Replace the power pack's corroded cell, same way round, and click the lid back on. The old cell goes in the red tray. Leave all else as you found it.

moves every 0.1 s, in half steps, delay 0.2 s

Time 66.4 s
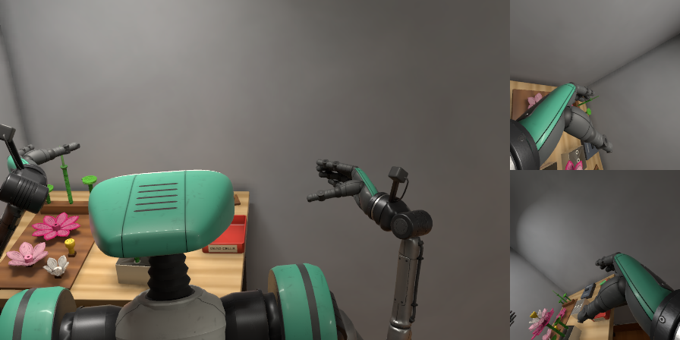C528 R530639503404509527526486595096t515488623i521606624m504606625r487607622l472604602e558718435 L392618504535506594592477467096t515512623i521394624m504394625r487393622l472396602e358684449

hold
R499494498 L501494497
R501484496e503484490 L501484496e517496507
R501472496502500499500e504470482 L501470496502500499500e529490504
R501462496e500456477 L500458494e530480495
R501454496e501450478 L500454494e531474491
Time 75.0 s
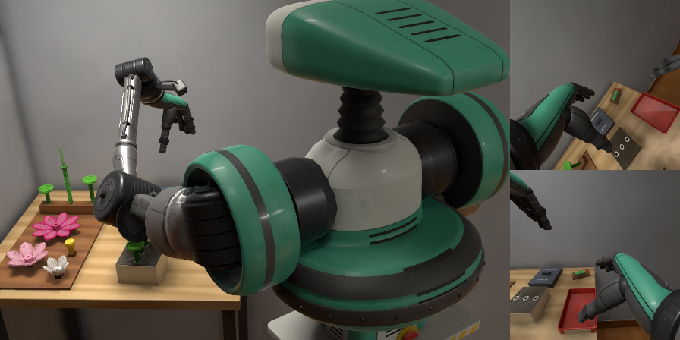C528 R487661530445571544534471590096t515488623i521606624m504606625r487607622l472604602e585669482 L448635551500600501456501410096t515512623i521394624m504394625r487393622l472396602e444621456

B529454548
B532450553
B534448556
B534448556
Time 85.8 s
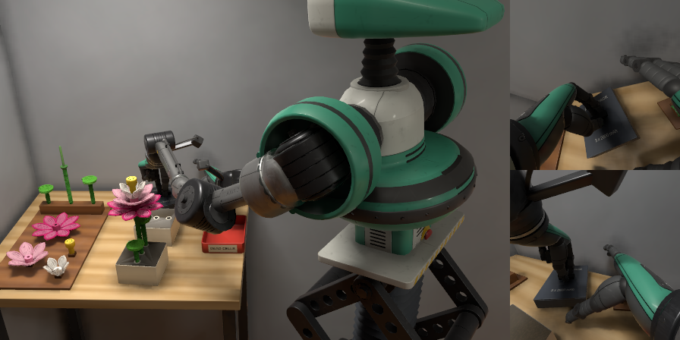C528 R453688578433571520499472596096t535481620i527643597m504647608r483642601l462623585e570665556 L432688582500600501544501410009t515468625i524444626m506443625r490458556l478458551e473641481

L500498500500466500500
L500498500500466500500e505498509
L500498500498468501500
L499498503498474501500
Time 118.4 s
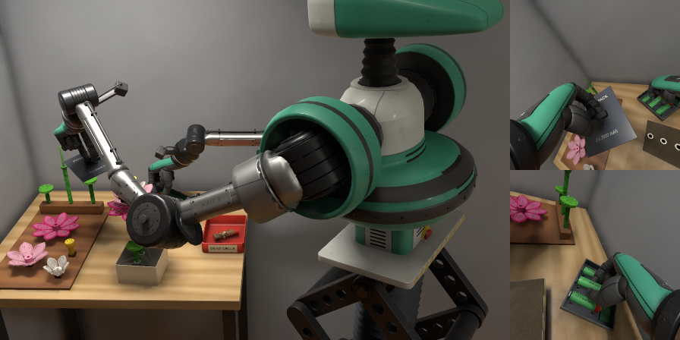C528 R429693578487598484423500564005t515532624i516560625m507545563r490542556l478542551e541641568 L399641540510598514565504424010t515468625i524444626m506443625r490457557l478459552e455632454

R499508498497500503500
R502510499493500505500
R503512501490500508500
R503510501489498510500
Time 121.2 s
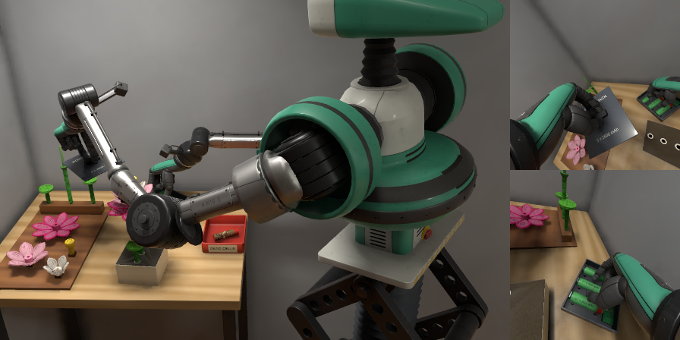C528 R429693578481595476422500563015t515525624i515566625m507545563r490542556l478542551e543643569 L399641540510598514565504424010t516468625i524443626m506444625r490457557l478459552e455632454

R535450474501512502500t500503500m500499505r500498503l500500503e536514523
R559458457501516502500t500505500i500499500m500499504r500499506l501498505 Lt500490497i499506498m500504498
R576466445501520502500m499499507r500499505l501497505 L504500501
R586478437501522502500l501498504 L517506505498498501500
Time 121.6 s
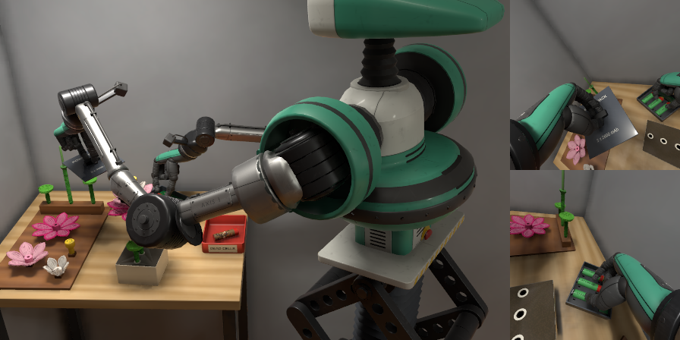C528 R437683573477595479428498569015t515525625i515566625m507544566r490540559l478541554e551647573 L399641540510598514565504424010t516468625i524443626m506443625r490457557l478459552e455632454

R587488435501522502500r500500502l500500502 L530516513497494503500
R587496435501522502500m500501503r500500502l500500502 L538534533493492505500
R588500437503522501500m500500502r500500502l500500502e550530486 L539548554493490505500
R588502437503522501500m500500502r500500502e545526484 L536558566493488505500
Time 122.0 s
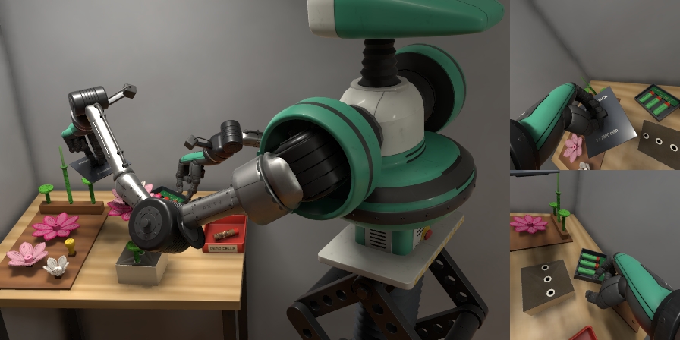C528 R455679559471594484441495580013t515527625i515566626m506543571r490540563l479540557e564655571 L404645544508599512567504426010t515468625i524444626m506443625r490457557l478459552e457635455

R587506435503522501500m500500502r500500502e542526476 L533560567493488505500
R587508435503522501500l500500501e540528471 L529562564491488505500
R585508435503522501500r500500501e535526468 L526562561491488505500
R571508444502520499500e528520471 L521566558493490505500
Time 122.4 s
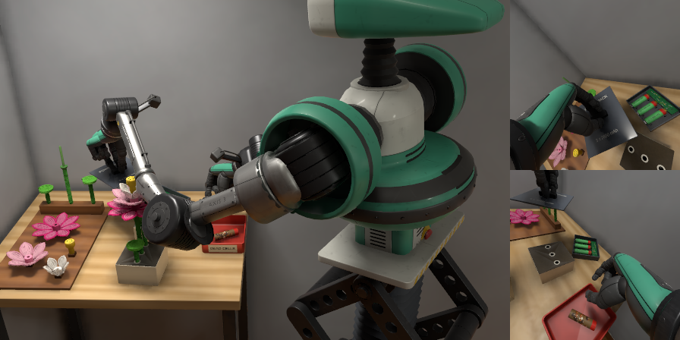C528 R474680546467594491455492589013t515527625i515566626m506543573r490540565l479539559e574661567 L411659558504600506573502432010t515468625i524444626m506443625r490457557l478459552e462637465

R553506459500514500500e517514477 L518566555493490505500
R528504477500508500500 L512558545495490504500
R510504492 L507544531497494503500
L504522516499498503500
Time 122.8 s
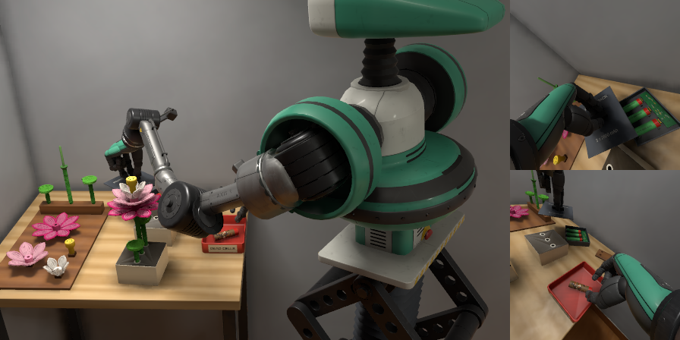C528 R486681537465594496465491593013t515527625i515566626m506543574r490540566l478539560e579665562 L415673569501600501578500438010t515468625i524444626m506443625r490457557l478459552e467638476

L501506504498498501500
hold
hold
hold
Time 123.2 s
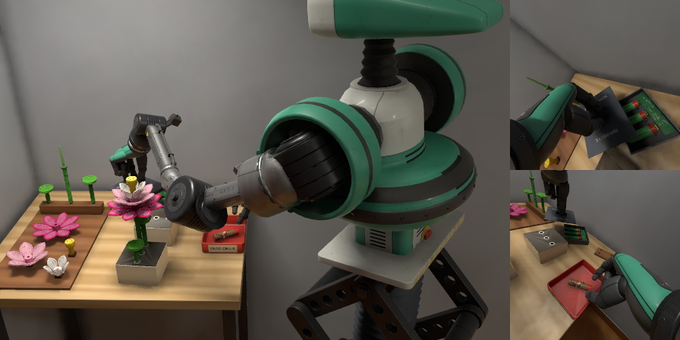C528 R486681537466594496465491593013t515527625i515566626m506543574r490540566l478539560e578665562 L416675571500600500579500439010t515468625i524444626m506443625r490457557l478459552e468637478

hold
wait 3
L514510510
L528520520500502500500
L536524523
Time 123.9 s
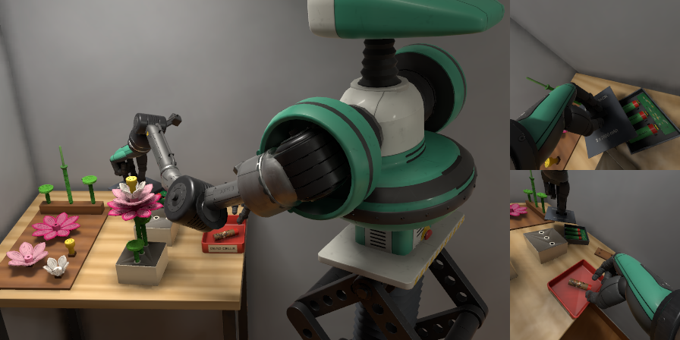C528 R486681537466594496465491593013t515527625i515566626m506543574r490540566l478539560e578665562 L417676572500600500579500439010t515468625i524444626m506443625r490457557l478459552e468637479

L537522525
L539524524502502499500
L537524525
L530524519500502500500
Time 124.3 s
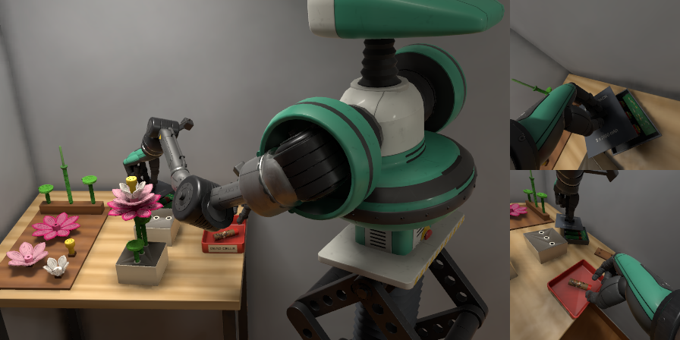C528 R486681537466594496465491593013t515527625i515566626m506543574r490540566l478539560e578665562 L425682578500600500578500438010t515468625i524444626m506443625r490457557l478459552e472639482

L519520512
L508518505
L503516503t499490497m500504498
L503514501
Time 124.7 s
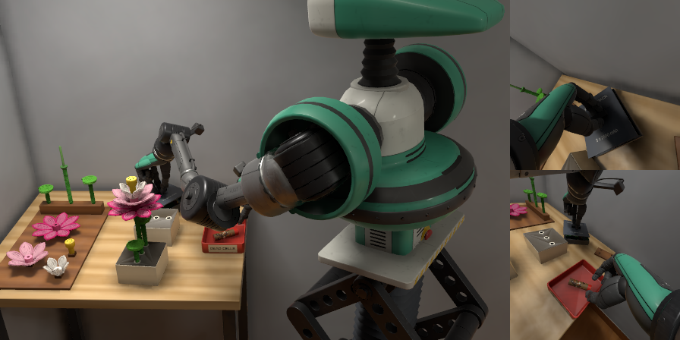C528 R486681537466594496465491593013t515527625i515566626m506543574r490540566l478539560e578665562 L429687581500600500578500437010t515468625i524444626m506443625r490457557l478459552e475640484

L502510499
L500508500
L500508500
hold
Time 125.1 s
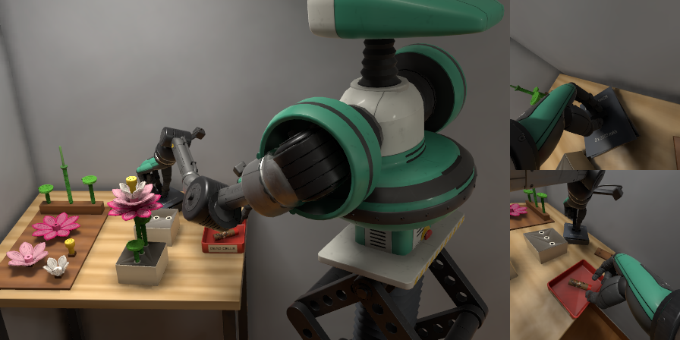C528 R486681537466594496465491593013t515527625i515566626m506543574r490540566l478539560e578665562 L430689581500600500578500437010t514468625i524444626m506443625r490457557l478459552e476641484

L499504498
Lt502490497
hold
Lt502488497i499505498m500505498
L499508498t502483495i499508497m500507497
L499514498t502482495r500500499l501499499
L499518498
L499524498
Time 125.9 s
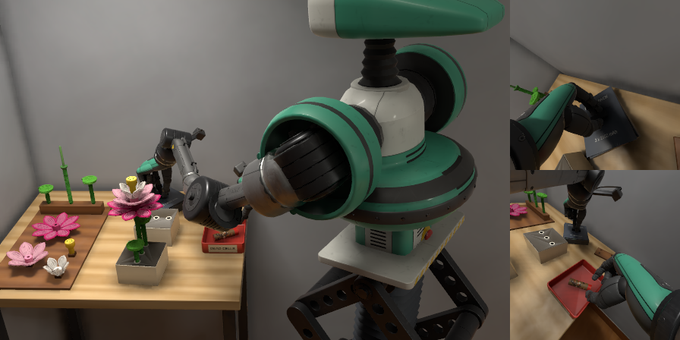C528 R486681537466594496465491593013t515527625i515566626m506543574r490540566l478539560e578665562 L429689581500600501578500437009t514469625i524445626m507444625r490457557l478459552e476641484

hold
L499524498
hold
hold
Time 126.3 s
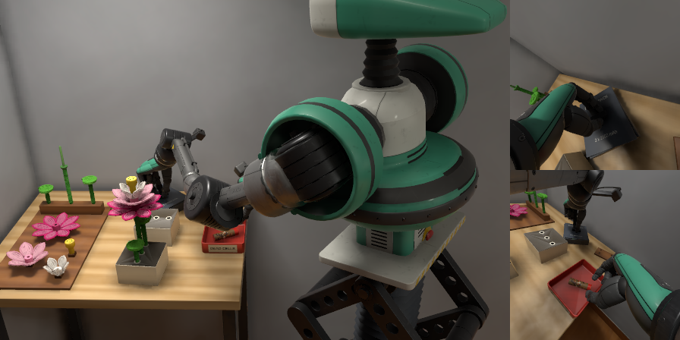C528 R486681537465594496465491593013t515527625i515566626m506543574r490540566l478539560e578665562 L430690581500600501577500437009t514468625i525445626m507444625r490457557l479458551e476640484

L499518498
L499510498
L499504498
L499498498
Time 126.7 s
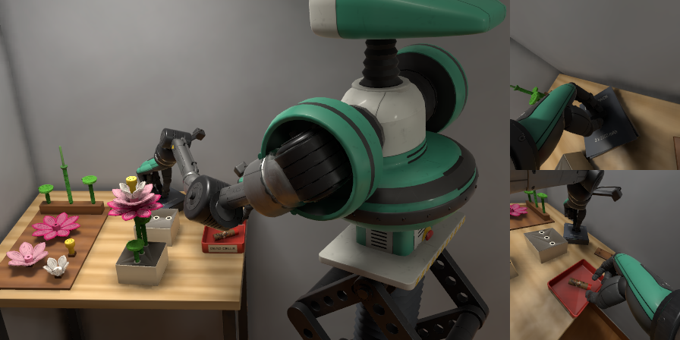C528 R486681537466594496465491593013t515527625i515566626m506543574r490540566l478539560e578665562 L430690581500600500578500437009t514468625i525445626m507444625r490457557l479458551e476641484

R500498500 L499490498
L500486500
L500488500
hold
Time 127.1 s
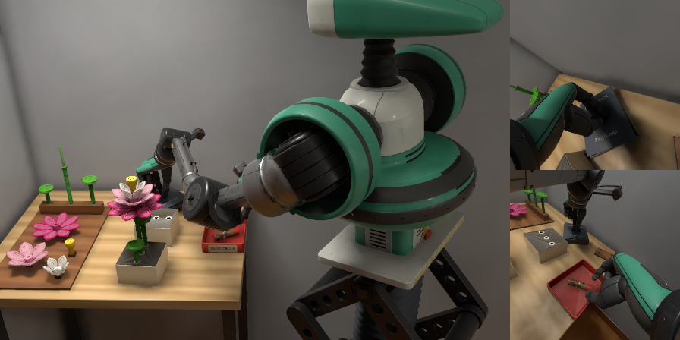C528 R486681537466594496465491593013t515527625i515566626m506543574r490540566l478539560e578665562 L429688581500600500578500437009t514468625i525445626m507443625r490457557l479458551e475641484

hold
hold
hold
L502498499500496500500
L503496501500492500500
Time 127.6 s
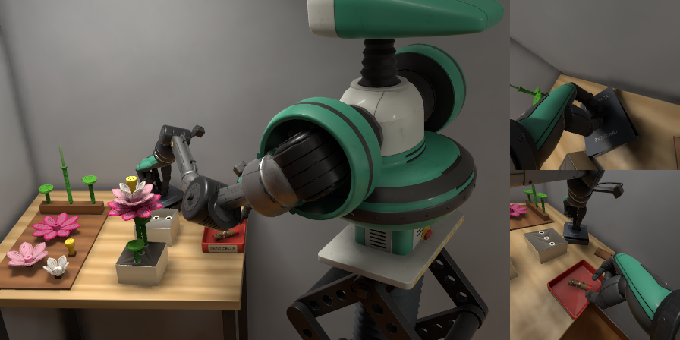C528 R486681537466594496465491593013t515527625i515566626m506543574r490540566l478539560e578665562 L429687581500600500578500437009t514468625i525445626m507443625r490457557l479458551e475641484

L503496501500492500500
L502496499500492500500
hold
hold
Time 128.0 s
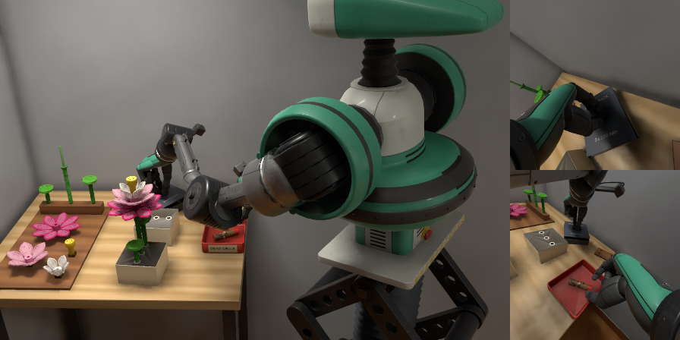C528 R486681537466594496465491593013t515527625i515566626m506543574r490540566l478539560e578665562 L430687581500600500581500442009t514468625i525445626m507443625r490457557l479458551e476640485

L500500500
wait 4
L500506500
L500512500
L500510500
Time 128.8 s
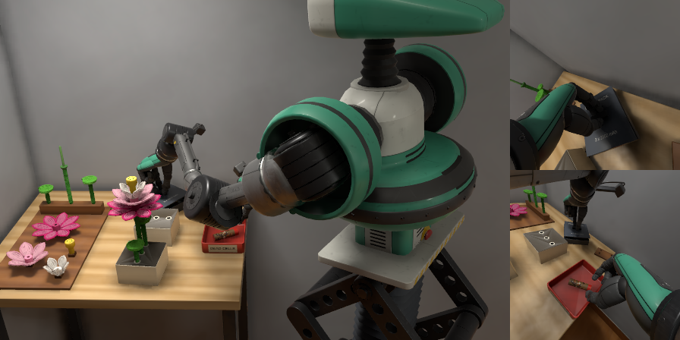C528 R486681537466594496465491593013t515527625i515566626m506543574r490540566l478539560e578665562 L430687581500600500582500442009t514468625i525445626m507443625r490457557l479458551e476640485

L500508500
L500506500
L502506499
hold
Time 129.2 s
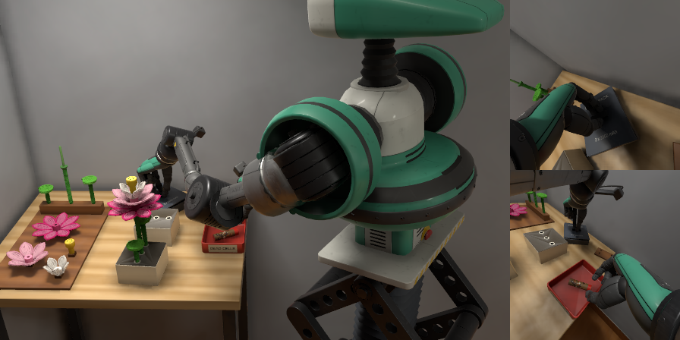C528 R486681537466594496465491593013t515527625i515566626m506543574r490540566l478539560e578665562 L430689581500600500582500442009t514468625i525445626m507443625r490457557l479458551e476641485

L500502500500498500500
hold
hold
L500508500
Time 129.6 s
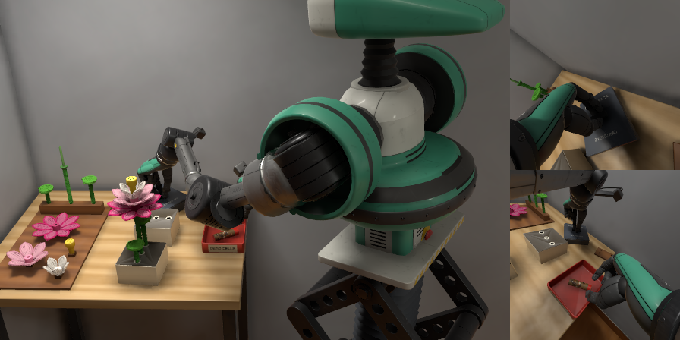C528 R486681537466594496465491593013t515527625i515566626m506543574r490540566l478539560e578665562 L430690581500600500582500443009t514468625i525445626m507443625r490457557l479458551e477641485

L500512500
L500518500
L500522500
L500522500
hold
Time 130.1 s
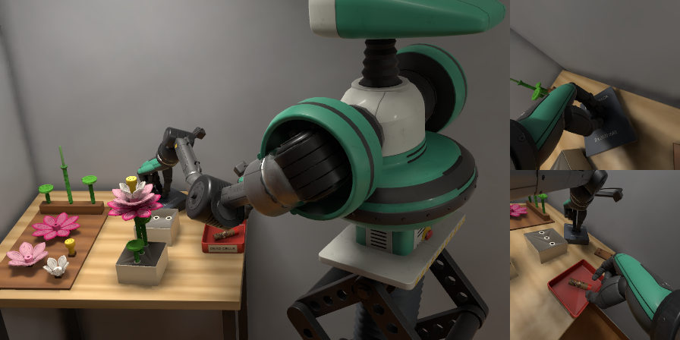C528 R486681537465594496465491593013t515527625i515566626m506543574r490540566l478539560e578665562 L430690581500600501582501443009t514468625i525445626m507443625r490457557l479458551e477640486

hold
L500516500
L500510500
L500502500
L500496500
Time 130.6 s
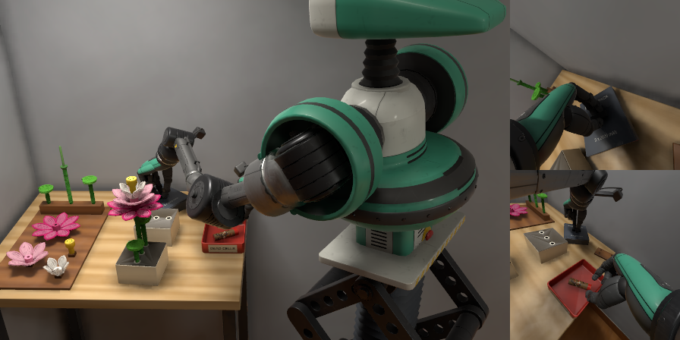C528 R486681537466594496465491593013t515527625i515566626m506543574r490540566l478539560e578665562 L430690581500600500582500443009t514468625i525445626m507443625r490457557l479458551e477640486

L500490500
L502486499
L502488499
L500494500
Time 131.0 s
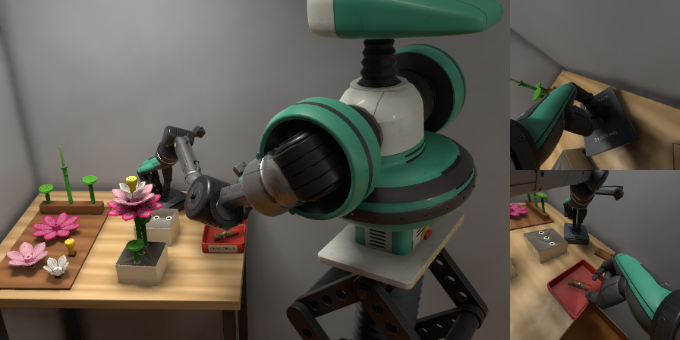C528 R486681537466594496465491593013t515527625i515566626m506543574r490540566l478539560e578665562 L430688581500600500582500443009t514468625i525445626m507443625r490457557l479458551e476641485

hold
hold
L500500500
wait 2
L500504500
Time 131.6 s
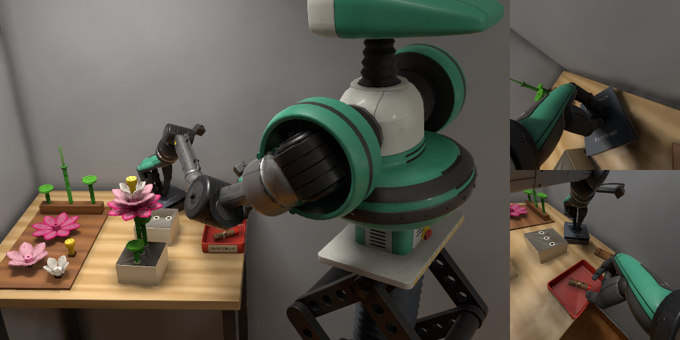C528 R486681537466594496465491593013t515527625i515566626m506543574r490540566l478539560e578665562 L430688581500600500582500443009t514468625i525445626m507443625r490457557l479458551e476640485

L500510500
L500512500
L502508499
hold
L500502500
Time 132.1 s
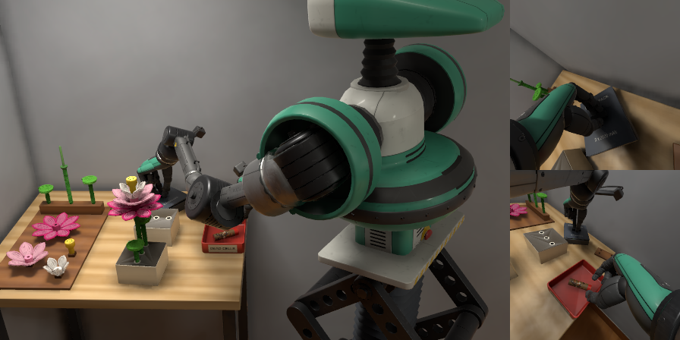C528 R486681537466594496465491593013t515527625i515566626m506543574r490540566l478539560e578665562 L430689581500600500582500443009t514468625i525445626m507443625r490457557l479458551e477641485

hold
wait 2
L500506500
L500512500
L500516500
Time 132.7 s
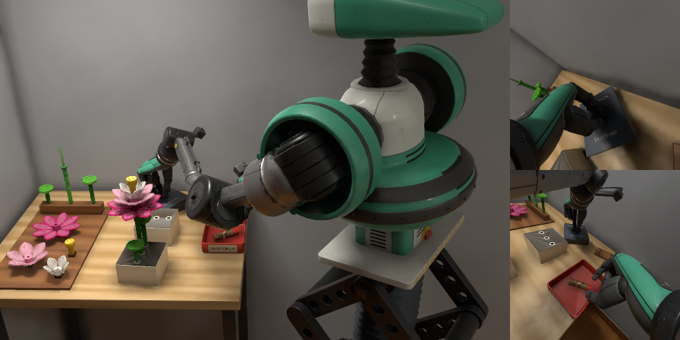C528 R486681537466594496465491593013t515527625i515566626m506543574r490540566l478539560e578665562 L430690581500600500582500443009t514468625i525445626m507443625r490457557l479458551e477641485

L500522500
L500526500
L500530500
L500532500
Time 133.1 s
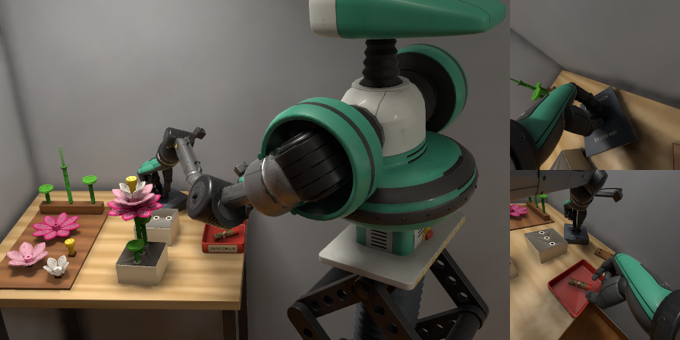C528 R486681537465594496465491593013t515527625i515566626m506543574r490540566l478539560e578664562 L430690581500600501582501443009t514468625i525445626m507443625r490457557l479458551e477640486

hold
hold
hold
hold
